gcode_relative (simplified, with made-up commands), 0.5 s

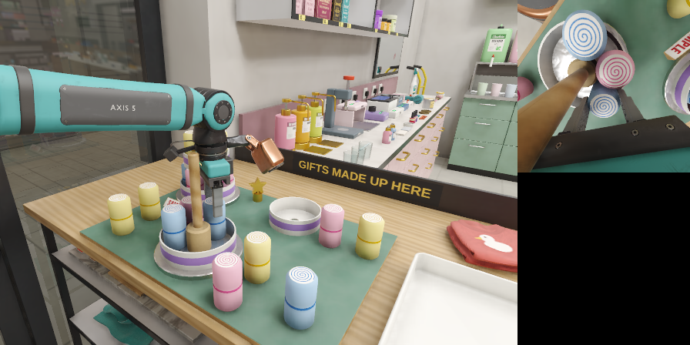R 675 134 106, 0 0 -100, 17 99 0, 50. Camera 384 -461 446, 53 76 -36, 82 -57 1

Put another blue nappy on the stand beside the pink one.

G91 G1 X0.1 Y0.6 Z-1.1 A-0.1 B0.1 C0.0 S65.2
